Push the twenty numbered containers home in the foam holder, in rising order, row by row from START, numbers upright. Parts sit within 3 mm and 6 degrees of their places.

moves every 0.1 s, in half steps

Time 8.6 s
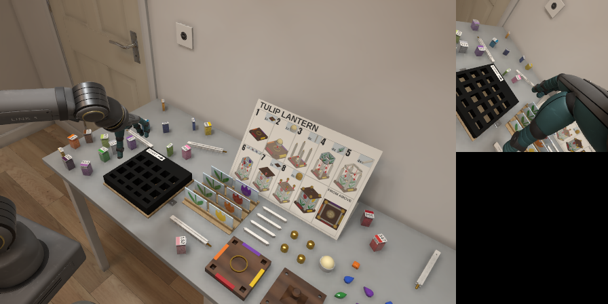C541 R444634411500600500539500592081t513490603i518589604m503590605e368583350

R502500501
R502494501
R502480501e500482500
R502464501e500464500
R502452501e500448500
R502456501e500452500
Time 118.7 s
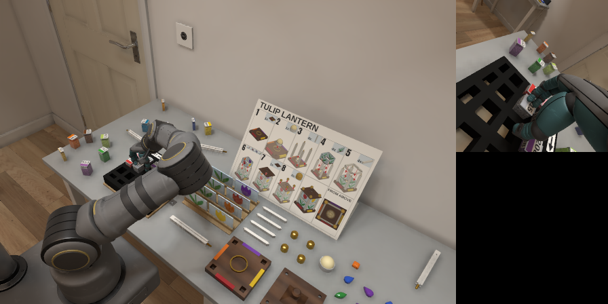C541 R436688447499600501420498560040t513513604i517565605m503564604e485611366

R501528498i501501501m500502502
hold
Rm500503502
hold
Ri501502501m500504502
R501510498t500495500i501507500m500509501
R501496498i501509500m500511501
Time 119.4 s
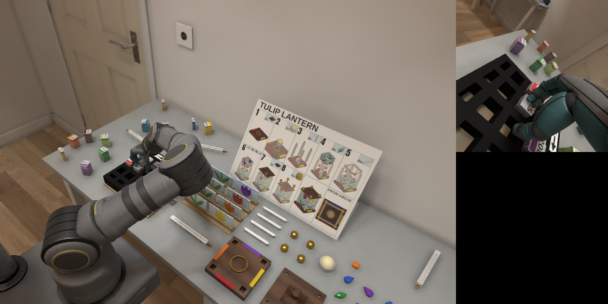C541 R436690447499600502420498561041t513512604i517565605m504565605e485612366

R489474507495504496500t500496500i501509500m500511501e489484504
R467448525497512498500i501507500m500510501e474466517
R442440548498528499500i500499500m500502500e443440539
R416456571498550499500m500496499e399414563
R402480583498568499500i499497500
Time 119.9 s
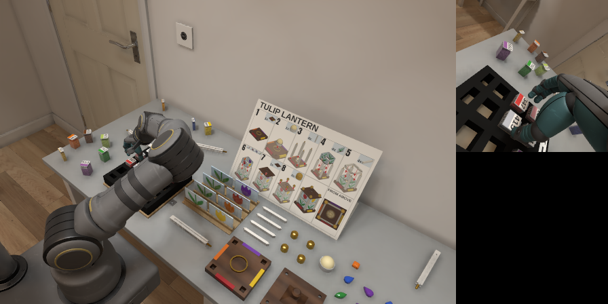C541 R428682453500600499429501570053t513508604i518572605m504574606e478604371

R398496588498580499500
R411502577503578500500i500499500m500498500
R436508559504564501500i500499500
R463506537507544501500
R486504517504524501500
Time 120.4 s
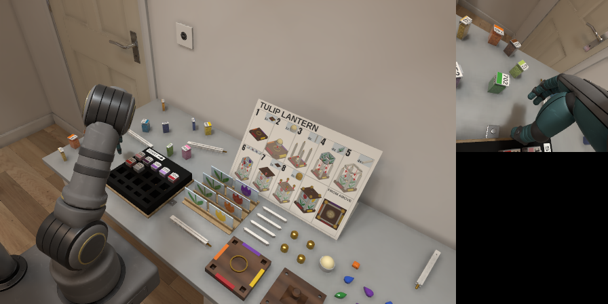C541 R412684467500600498470501595050t513508604i518571605m504570605e444590384

hold
hold
hold
hold
hold
B500501500
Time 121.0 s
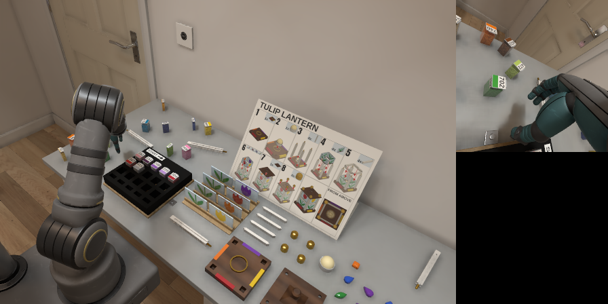C541 R411684468500600500474500597050t513508604i518571605m504570605e441590384

B500508500
B500520500
B500535500
B500548500
B500558500
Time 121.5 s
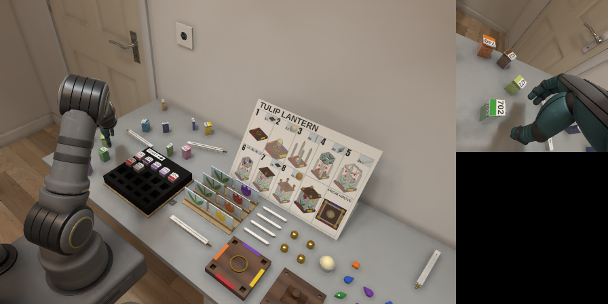C541 R399684477500600500474500597050t513508604i518571605m504570605e431590392

B499563500
B499563500
B500559499
B500552499
B500541500
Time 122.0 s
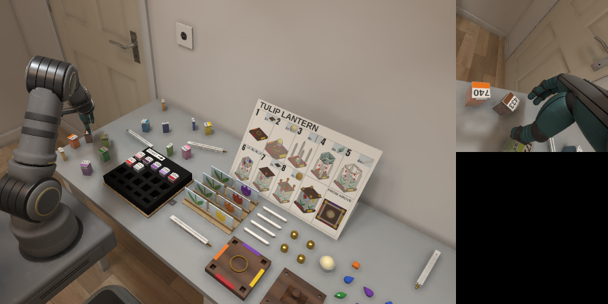C541 R375684496500600499474501597050t513508604i518571605m504570605e407590410

B500527500
B500512500
hold
hold
hold
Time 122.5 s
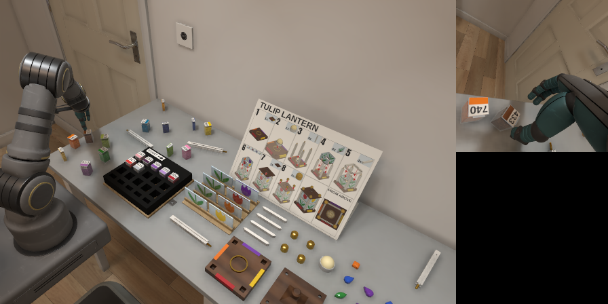C541 R372684498500600500474500597050t513508604i518571605m504570605e401590414

hold
hold
hold
R500520500t500503500i500497500m500497500
R496542502t500505500i500495500m500495500
R496556502t500505500i500495500m500495500
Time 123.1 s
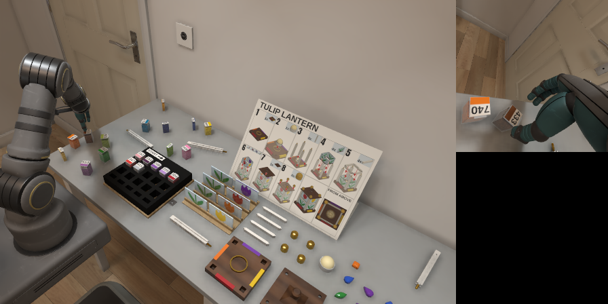C541 R372687499500600499474500597046t513510604i518568605m504568605e400591416

R499552502t500505500i500495500m500495500
R500540500t500504500i500495500m500495500
R503526500t500504500i500495500m500495500
R501514498t500504500i500495500m500495500
Rt500504500i500495500m500495500
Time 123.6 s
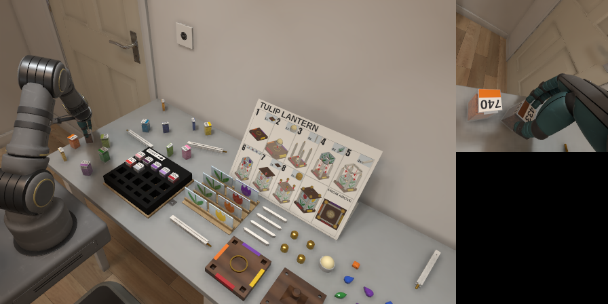C541 R371695499500600499474500597032t513516604i518561605m504560605e397594420

Rt500504500i500495500m500495500
Rt500504500i500495500m500495500
Rt500501500i500495500m500495500
Rt500504499i500498499m500499499
R503490500t501513497i500493498m500497499
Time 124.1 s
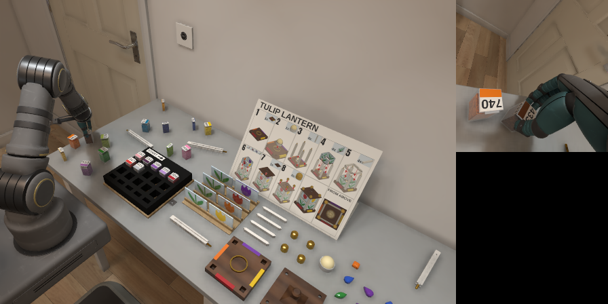C541 R371695499500600500474500597025t513518605i518555606m504555605e396594420

R503472500501498498500t502522494i499489496m500495498
R504440498t502523492i499487495m500493497
R509402495500494500500t502523493i499485495m500491497
R533390475500490500500t501522493
R569406448499480502500
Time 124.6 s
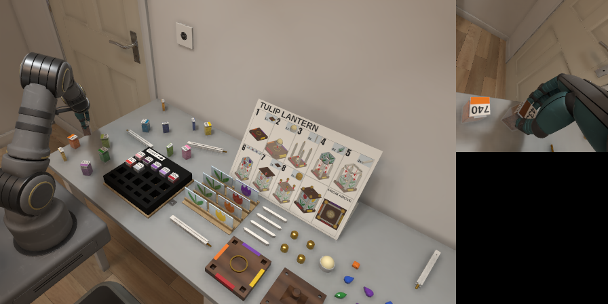C541 R372682498500600500472500596022t513521604i517555605m503555605e403589413

R604438419500474500500
R625468403499468502500
R636484398500466500500
R642492403500464503500e645556380
R647496407502464501500e633574376
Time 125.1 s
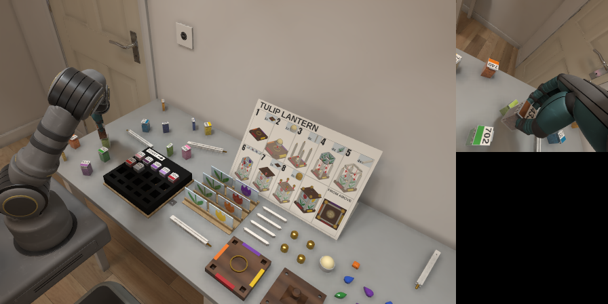C541 R396675480501600500452501588022t513520604i517555605m503555605e429590392

R648496403502464501500e614586371
R645498393500466500500e587586367
R637498381499466502500e558580365
R629502378499466502500e537574376
R624508384499464502500e522568395
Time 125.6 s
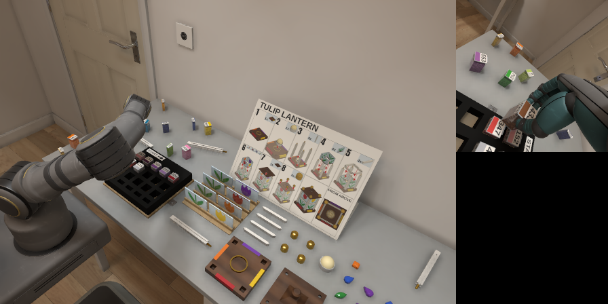C541 R425674458500600500433500574022t513520604i517555605m503555605e447606365

R608516405500468500500e514560427
R579528432498474499500
R547530460497482500500
R522522482497490500500
hold
